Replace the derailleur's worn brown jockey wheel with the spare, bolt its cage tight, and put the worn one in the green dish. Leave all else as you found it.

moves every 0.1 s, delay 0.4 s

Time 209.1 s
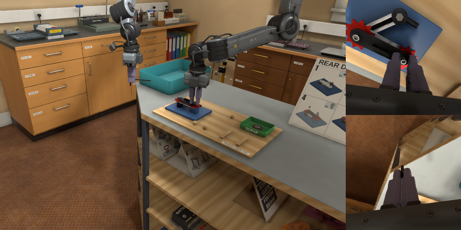C527 R460609535500600500517500599004e462508602 L528621512500600500596500473015e609543524

L500500500499488501500
L500499499500496500500
L499500500500499500500
hold
hold
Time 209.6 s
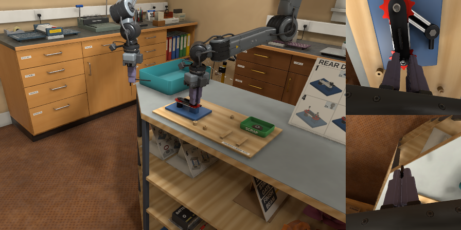C527 R460609535500600500517500599004e462508602 L528621512500600500583500556015e612545533

hold
hold
L499500500500519500495
L499500500500538500495e496498485
L499500500500549500495
L499500500500556500500
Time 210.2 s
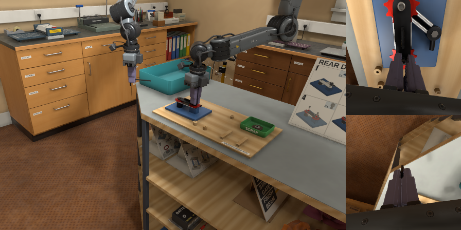C527 R460609535500600500517500599004e462508602 L528621512500600500581500559009e612545533

L499500500500558500500e492493474
L499500500500559500500
L499500500500559500500
L499500500500559500500
L500500500500559501500e490485468
